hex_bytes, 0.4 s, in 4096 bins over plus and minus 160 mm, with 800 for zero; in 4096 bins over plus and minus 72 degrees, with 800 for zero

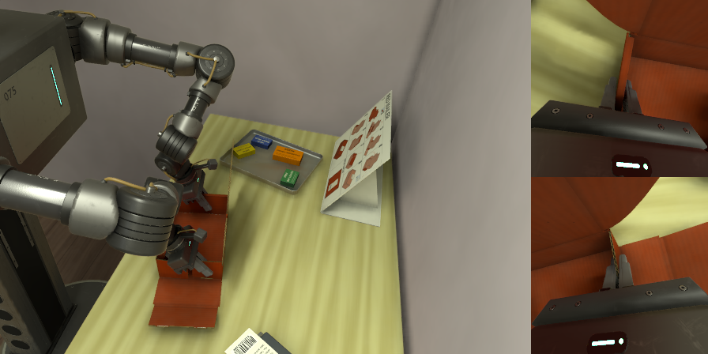R -80 878 658, 59 81 -2, -3 0 -100, 2. L -105 877 902, 45 89 8, -2 10 -99, 13. Base. Camera 917, 5 64 77, 100 -8 0

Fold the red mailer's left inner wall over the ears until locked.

7FD8047FD8027FA801D178008008017FF8007F6C4A7FF800801
